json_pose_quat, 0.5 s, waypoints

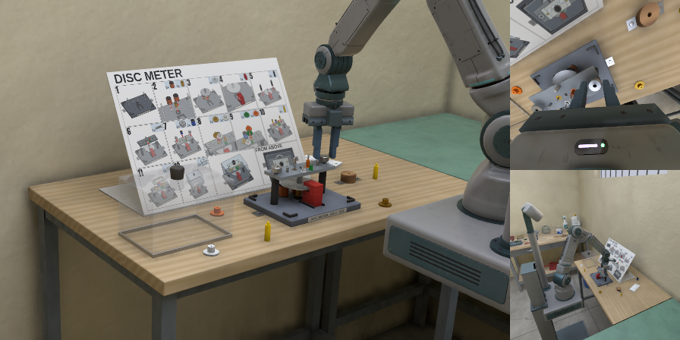R 487 81 116, 1 1 -100, -36 -93 -1, 30. Base. Camera -737 1322 631, 73 -61 -31, -63 -78 5
{"arm": {"position": [0.487, 0.081, 0.116], "rotation": [0.004, -0.983, 0.183, -0.002], "gripper": 0.030}, "base": [0.000, 0.000, 0.000]}

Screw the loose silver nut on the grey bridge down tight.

{"arm": {"position": [0.486, 0.081, 0.116], "rotation": [0.003, -0.940, -0.342, 0.003]}}
